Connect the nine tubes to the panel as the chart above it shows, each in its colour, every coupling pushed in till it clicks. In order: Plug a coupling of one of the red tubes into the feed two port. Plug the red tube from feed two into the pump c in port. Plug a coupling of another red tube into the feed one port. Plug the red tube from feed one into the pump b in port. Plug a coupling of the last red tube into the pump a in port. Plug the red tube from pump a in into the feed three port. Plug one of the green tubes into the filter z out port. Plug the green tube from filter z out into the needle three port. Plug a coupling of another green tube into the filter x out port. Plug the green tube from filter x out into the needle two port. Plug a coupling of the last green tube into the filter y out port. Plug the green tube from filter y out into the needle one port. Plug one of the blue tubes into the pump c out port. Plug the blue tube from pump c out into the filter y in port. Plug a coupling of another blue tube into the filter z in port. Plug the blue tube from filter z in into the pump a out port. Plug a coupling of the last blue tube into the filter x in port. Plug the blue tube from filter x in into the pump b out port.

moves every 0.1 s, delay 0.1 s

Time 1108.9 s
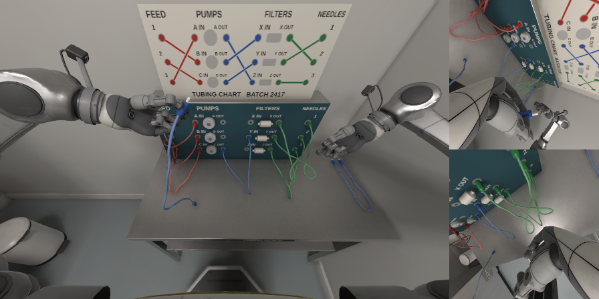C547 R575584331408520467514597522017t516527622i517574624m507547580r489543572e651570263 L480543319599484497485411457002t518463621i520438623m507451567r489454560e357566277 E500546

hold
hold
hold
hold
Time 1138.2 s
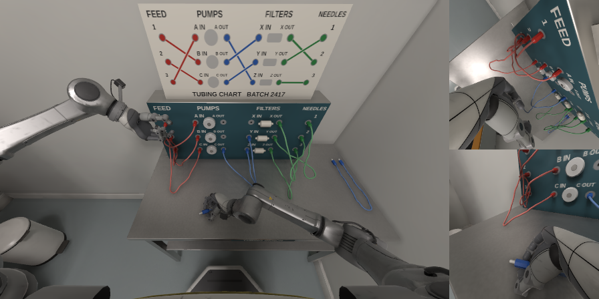C547 R480671315442578477464500593008t517533622i518568624m507547580r489543571e602631274 L455581353599513501513401489017t516473622i517426623m507453580r489457572e357562279 E500546

Ri501495500
Rt500501500i500499500
Rt501510497i502489495m500500498r500500498
Rt502520492i503480489m500500496r500500497
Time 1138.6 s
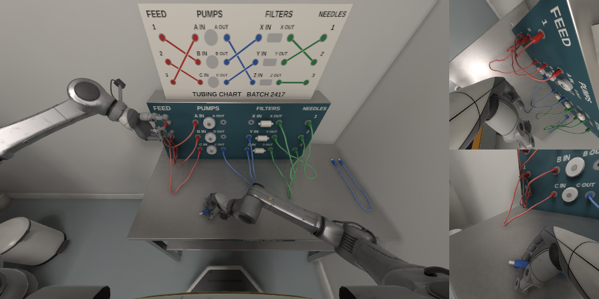C547 R480671315442578477464500593004t517536622i519564624m507547580r489543571e602631274 L455581353599513501513401489017t516473622i517426623m507453580r489457572e357562279 E500546

Rt503526489i505475485r500500497
Rt503525489m500500497r500500497
Rt503525489m500500497r500500497
R501498499t503525489m500500497r500500497
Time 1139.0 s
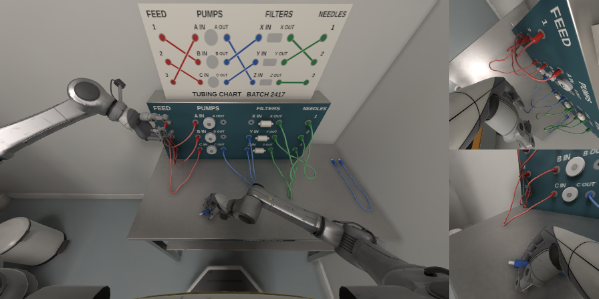C547 R480671315442578477464501593001t518537621i519562623m507547576r489543568e602631274 L455581353599513501513401489017t516473622i517426623m507453580r489457572e357562279 E500546

R501495499t503525489m500500497r500500497
R500486499t502523491i504478487m500500497r500501497
R500475499t501517494i503483491m500500497r500501497
R502466501498502502500t501512497i502489495m500500497r500501497
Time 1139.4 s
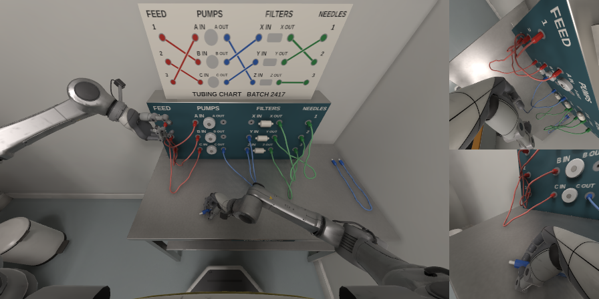C547 R480668315442578477464500593002t518537621i519562623m507547572r489544564e602630274 L455581353599513501513401489017t516473622i517426623m507453580r489457572e357562279 E500546

R504459503494506504500t501511496m500500497e501498502
R507458506489511507500t501513495i497488493m500501498r500501498e500502497
R510460509484516511500t502516494i501484491r500502499e499505491
R512463514481519514500t502519493i503482490m500501499e497508488
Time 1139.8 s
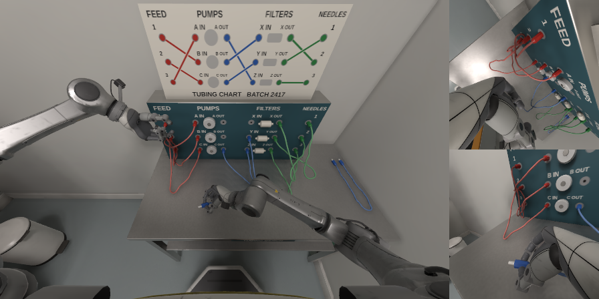C547 R481653316435572476472507596002t517537622i520563624m507548568r489545561e603630274 L455581353599513501513401489017t516473622i517426623m507453580r489457572e358562279 E500546

R512466517479521515500t502521492i504480489
R512469520478522515500t503523490i505478486
R512471522478522515500t503525489i506476485
R511472523478521515500t502525489i505476485
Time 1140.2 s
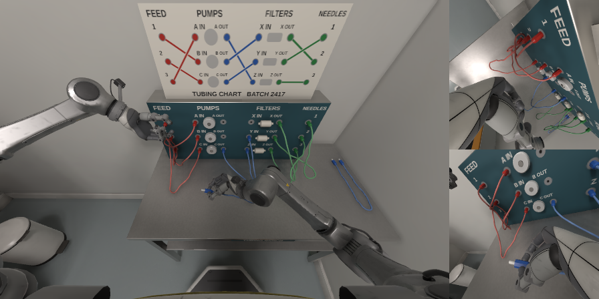C547 R485637324416550480497533594002t518537622i519562624m507549567r489547560e600633269 L455581353599513501513401489017t516473622i517426623m507453580r489457572e357561279 E500546

R511474524479521515500t502525489
R511475525479522514500t502525489
R511474526478522514500t503525489e473508503
R510474528477521514500t503525489
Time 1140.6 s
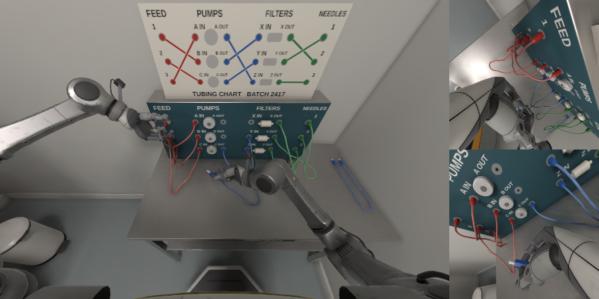C547 R489625335404527496514562577002t518537622i519562624m507549567r489547560e594637268 L455581353599513501513401489017t516473622i517426623m507453580r489457572e357561279 E500546

R510475529477521515500t503525489
R510476531477521514500t503525489
R509477532477521514500t503525489
R509479534477521514500t503525489e482491527
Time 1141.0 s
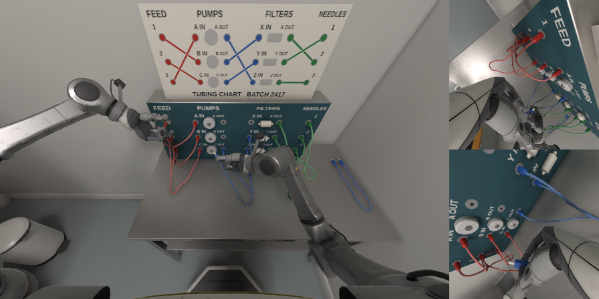C547 R493614348402509520518587546002t518538622i519563624m507549567r489547560e582639272 L455581353599513501513401489017t516473622i517426623m507453580r489457572e358562279 E500546

R508482535479522514500t503525489e494487530
R508485535481522513500t503525489e497485529
R507488535484520512500t503525489e498485527
R505491534488515509500t503525489e499484525
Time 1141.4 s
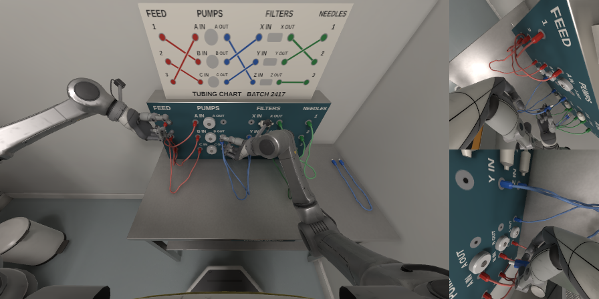C547 R497606365412501548508599512002t518538622i519563624m507549567r489547560e577634283 L455581353599513501513401489017t516473622i517426623m507453580r489457572e358561279 E500546

R503494532493509505500t503525489
R502497526497505502500t503525489
R502498518t503525489
R502499509t503525489
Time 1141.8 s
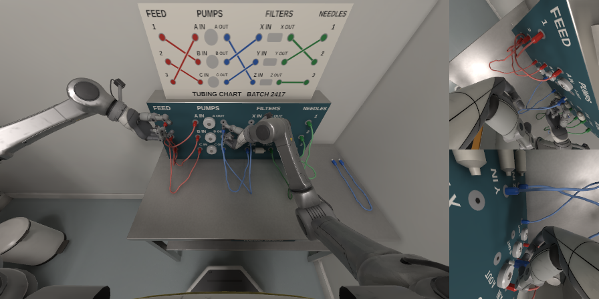C547 R498604379420500561500600499002t518538622i519563624m507549567r489547560e576628292 L455581353599513501513401489017t516473622i517426623m507453580r489457572e357561279 E500546

Rt502523490i504478486
R501499499t502518493i503482490r500501499
Rt501512496i502488494m500501499
Rt501512496
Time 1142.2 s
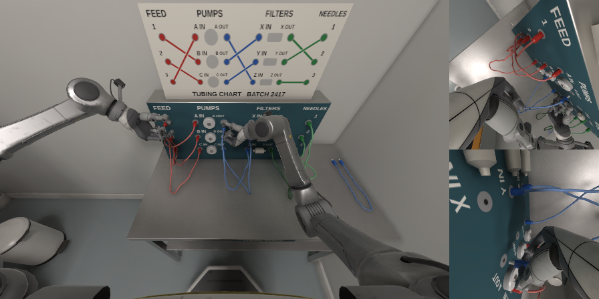C547 R498604382421500561500600499002t518537622i520563624m507549567r489547560e576627294 L455581353599513501513401489017t516473622i517426623m507453580r489457572e357561279 E500546

Rt501512496r500499500
Rt501512496m500499501
Rt501512496
hold
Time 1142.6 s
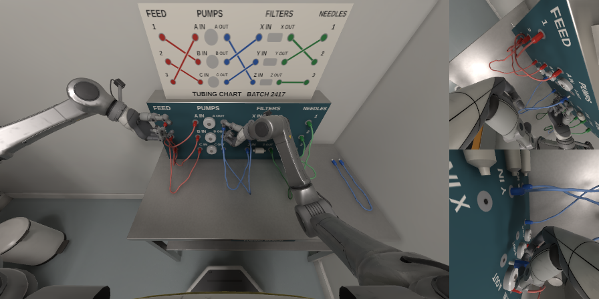C547 R498604382421500561500600499003t517537622i520563624m507549567r489547560e576627294 L455581353599513501513401489017t516473622i517426623m507453580r489457572e357561279 E500546

hold
hold
hold
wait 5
R501499502497499500500
